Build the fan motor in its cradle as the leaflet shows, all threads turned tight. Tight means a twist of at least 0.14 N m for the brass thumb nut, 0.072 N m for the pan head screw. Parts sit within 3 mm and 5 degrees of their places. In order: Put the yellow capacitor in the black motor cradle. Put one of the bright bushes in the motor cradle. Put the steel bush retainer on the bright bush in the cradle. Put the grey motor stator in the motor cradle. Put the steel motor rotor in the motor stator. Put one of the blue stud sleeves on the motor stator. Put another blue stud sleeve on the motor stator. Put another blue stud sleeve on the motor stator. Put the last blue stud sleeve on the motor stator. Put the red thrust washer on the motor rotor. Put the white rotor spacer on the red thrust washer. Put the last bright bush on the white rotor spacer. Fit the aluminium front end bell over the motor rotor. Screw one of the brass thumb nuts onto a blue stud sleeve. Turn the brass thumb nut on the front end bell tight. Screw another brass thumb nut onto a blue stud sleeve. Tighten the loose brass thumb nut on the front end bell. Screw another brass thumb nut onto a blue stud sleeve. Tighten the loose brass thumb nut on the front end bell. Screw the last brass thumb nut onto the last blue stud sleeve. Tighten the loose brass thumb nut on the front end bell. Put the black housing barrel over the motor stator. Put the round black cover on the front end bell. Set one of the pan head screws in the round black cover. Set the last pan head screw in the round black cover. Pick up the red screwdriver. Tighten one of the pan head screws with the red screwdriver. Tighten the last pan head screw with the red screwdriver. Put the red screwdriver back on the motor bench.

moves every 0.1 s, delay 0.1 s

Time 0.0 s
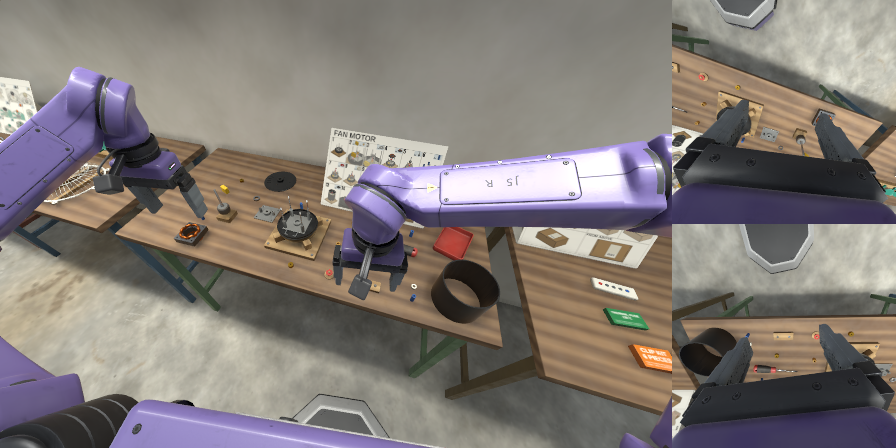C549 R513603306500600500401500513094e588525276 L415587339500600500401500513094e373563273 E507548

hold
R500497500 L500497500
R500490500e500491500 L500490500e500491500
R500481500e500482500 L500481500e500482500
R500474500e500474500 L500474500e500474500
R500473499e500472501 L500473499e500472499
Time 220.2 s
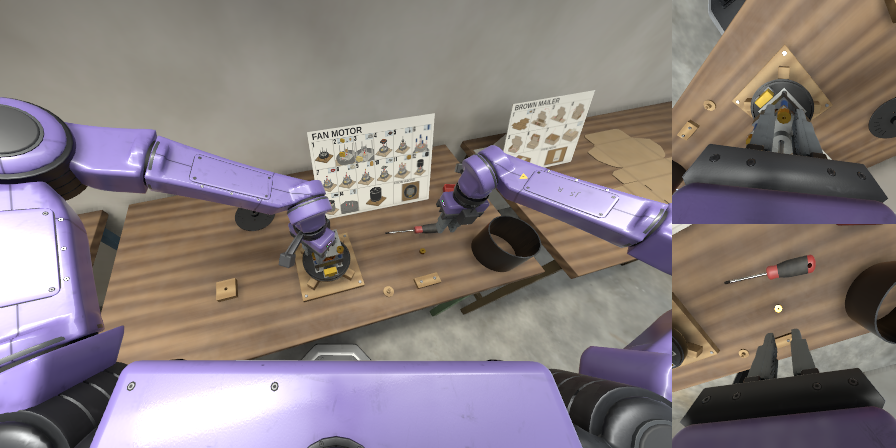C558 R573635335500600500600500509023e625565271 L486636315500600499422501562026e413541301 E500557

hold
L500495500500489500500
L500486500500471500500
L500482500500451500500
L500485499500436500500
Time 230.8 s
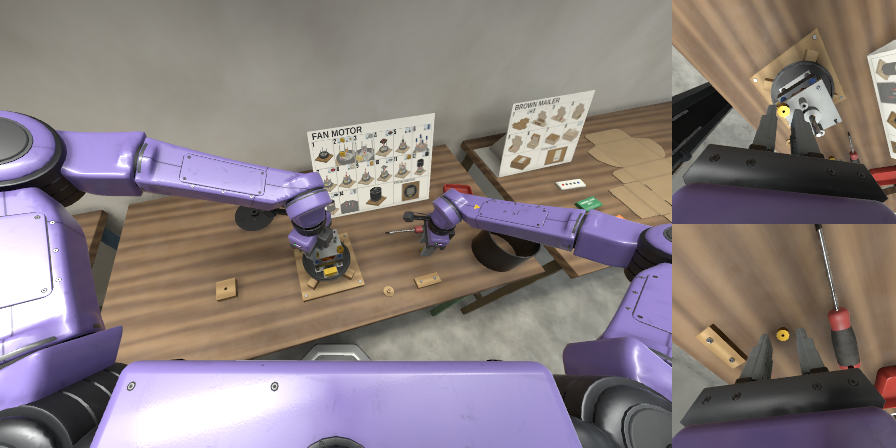C558 R570669337500600500513500599036e618572282 L486631315500600500540500592023e409544301 E500557

L499519500499450500500
L500515500500469500500
hold
hold
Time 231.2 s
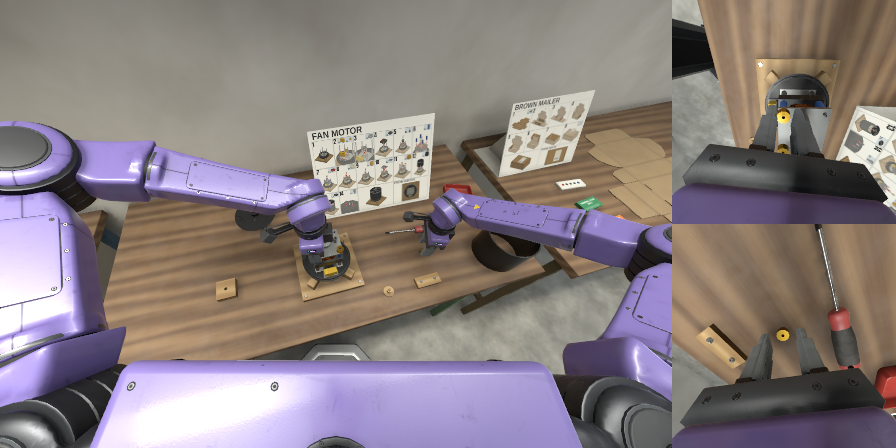C558 R570669337500600500513500599036e618572282 L486636315501600499489501599023e409548302 E500557

R500500499
hold
hold
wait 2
L500501500
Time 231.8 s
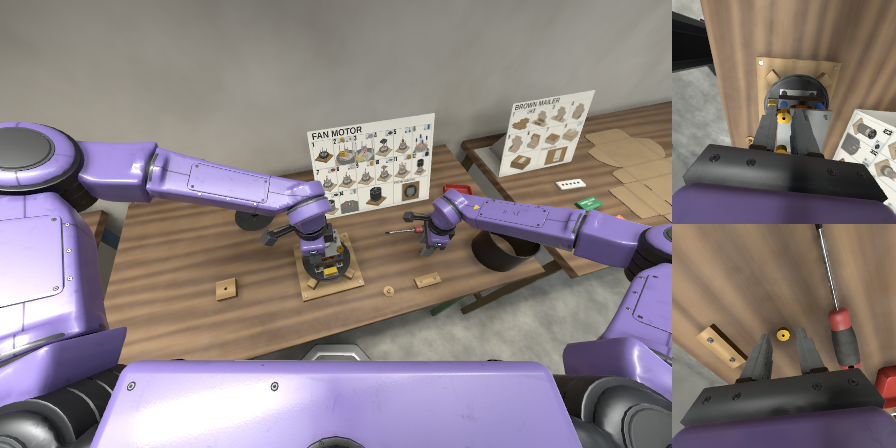C558 R570669337500600500513500599036e618572282 L486636315501600500486500599023e409549302 E500557

hold
hold
L500500500500500500477
hold
hold
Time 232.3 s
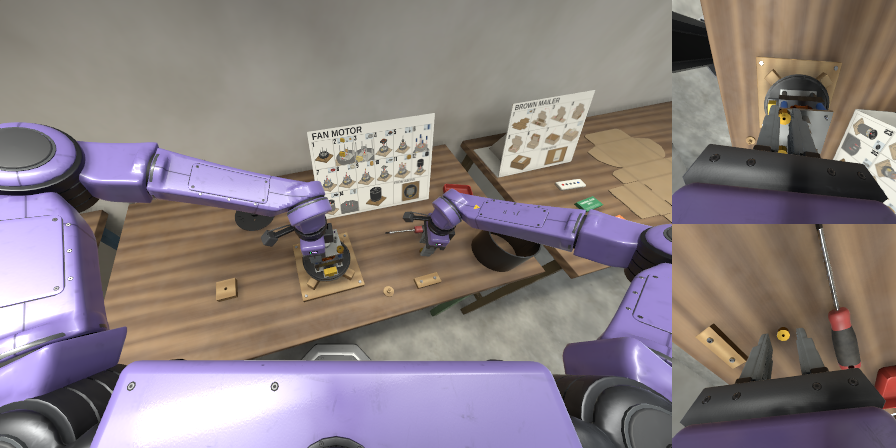C558 R570669337500600500513500599036e618572282 L486637315501600499486501599017e409549302 E500557

hold
R500504500 L500500500500512500500
R500512499e500508500 L500500500500535500500e504493500
R500517498500499501500 L500500500500557500500
R500517499 L500500500501571500500
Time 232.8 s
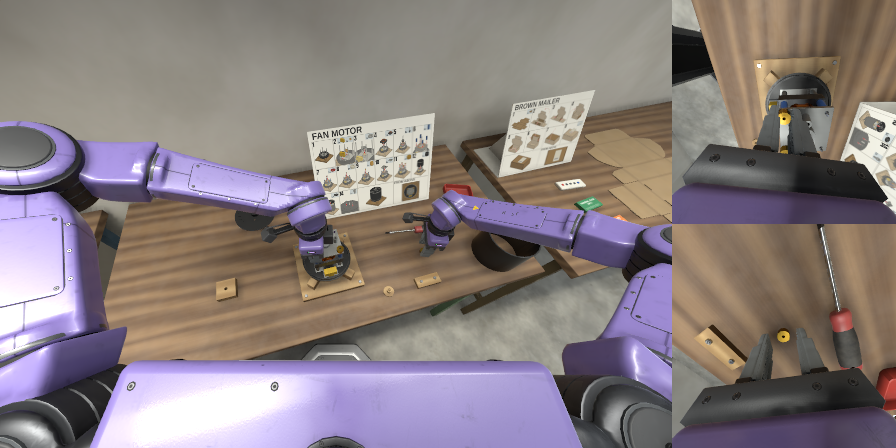C558 R570670337500600500513500599036e618573282 L486637315501600499504501600017e409549302 E500557

R500512500 L500500501501576500500
R500506500501500500500 L500500501501578500500
L500500501501579500500
L500500501501580499500
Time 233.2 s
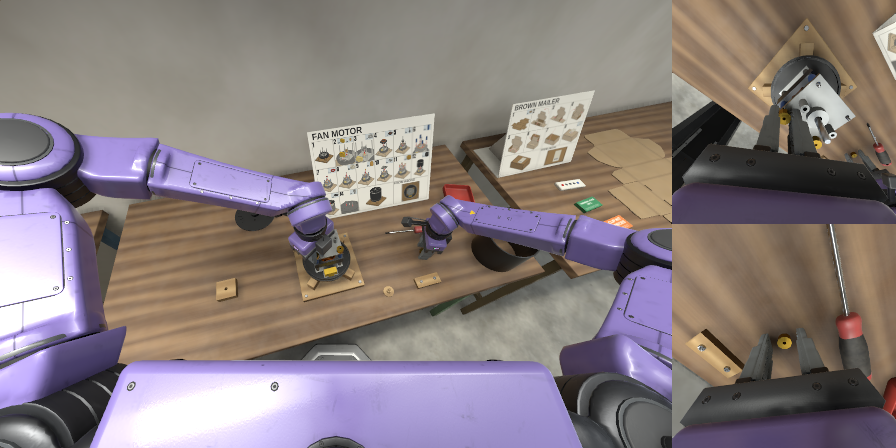C558 R570674336499600500512500599036e617575282 L486637315500600499574500568017e411546302 E500557

L500500501501580499500
L500499501501580499500
L500499501501580499500
L501499501501580499500
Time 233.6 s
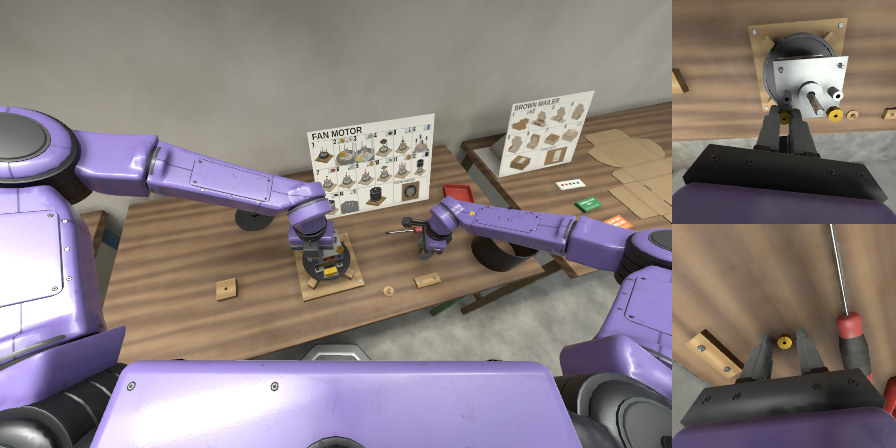C558 R570674336500600501512499599036e617575282 L485637315500600499600500490017e412544302 E500557

L501499501501580499500
L501499501501580499500
L501499501501580499500
L501499501501580499500
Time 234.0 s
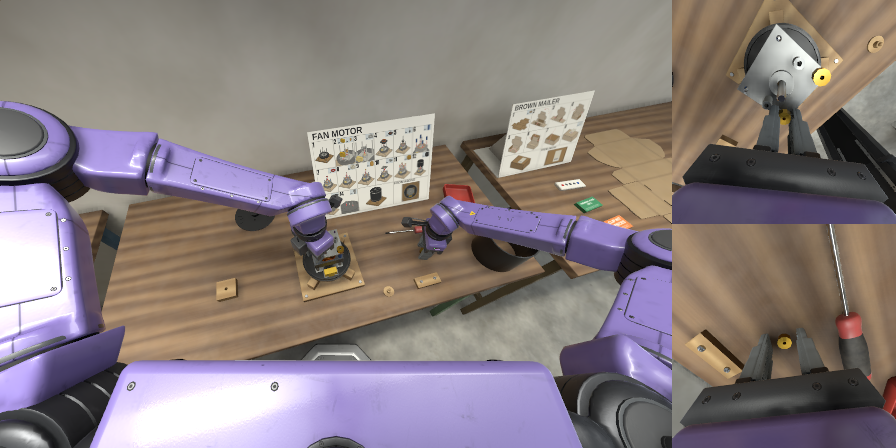C558 R570674336500600501512499599036e618575282 L486637315500600500559500420017e413542301 E500557

L501499501500568499500
L501499501500546499500
hold
hold
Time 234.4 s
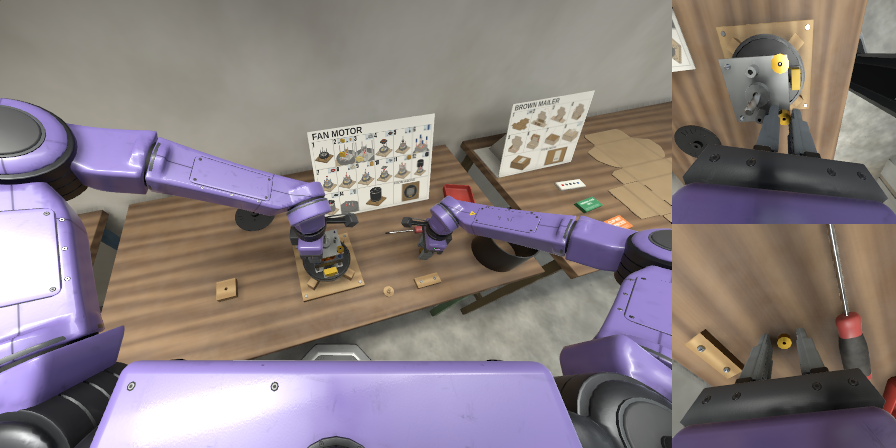C558 R570674336500600501512499599036e617575282 L486637315501600499498499400017e413541301 E500557

hold
hold
hold
L500499501501520500500
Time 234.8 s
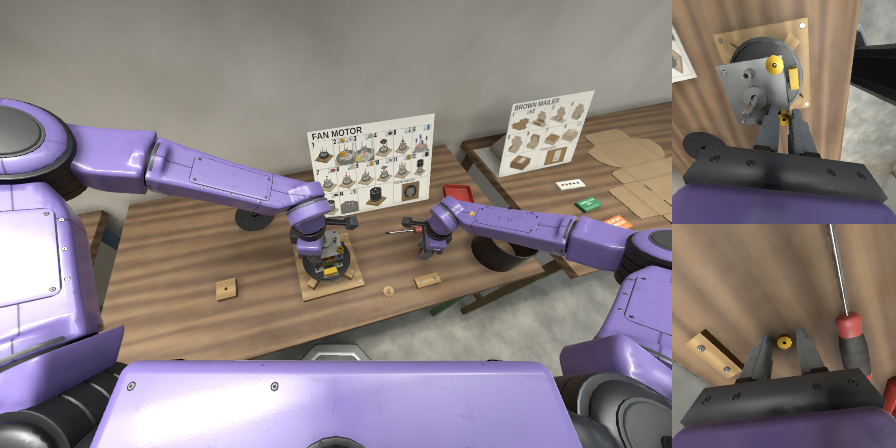C558 R570674336500600501512499599036e617575282 L486637315501600499493499400018e413541301 E500557

L500499501501539500500
L500499501501556500500
L500500501500563500500
L500500501500566500500
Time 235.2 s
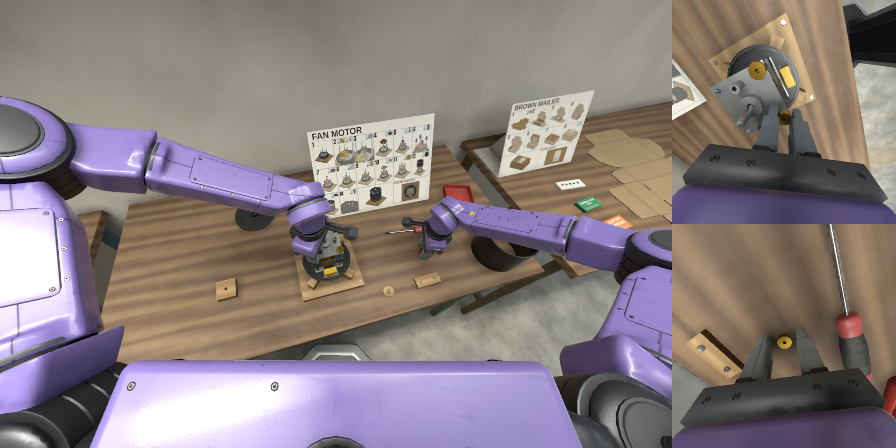C558 R570674336500600501512499599036e617575282 L486637315501600500456500410019e413541301 E500557

L500500501500563500500
L501500501501547499500
L501500500500529499500
hold
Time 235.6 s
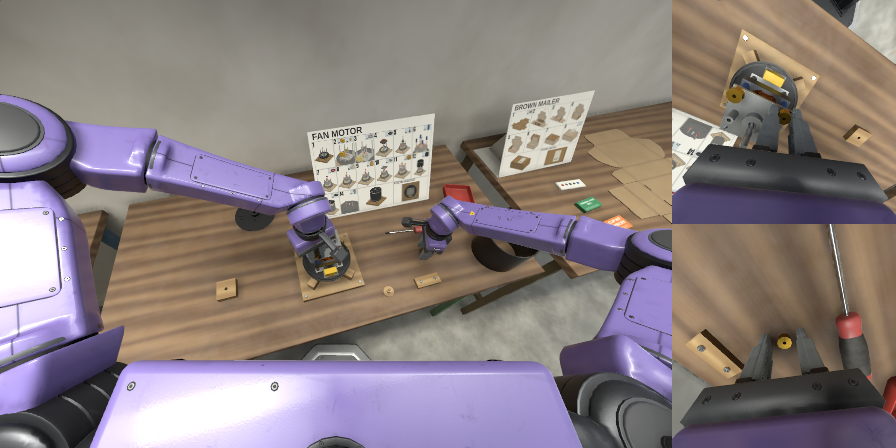C558 R570674336500600501512499599036e617575282 L486637315501600499413500450018e414540301 E500557

hold
L501500500500502500500
hold
R500500500500500500464 L501500501501501500510
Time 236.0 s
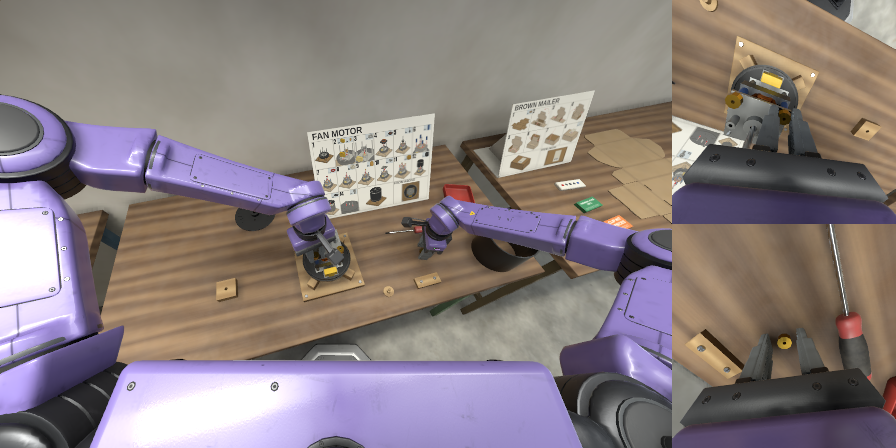C558 R570674336500600501512499599036e617575282 L486637315501600499410500457018e414540301 E500557

L501500501501500500505
hold
L500500500500500500500
R500498500 L499497499
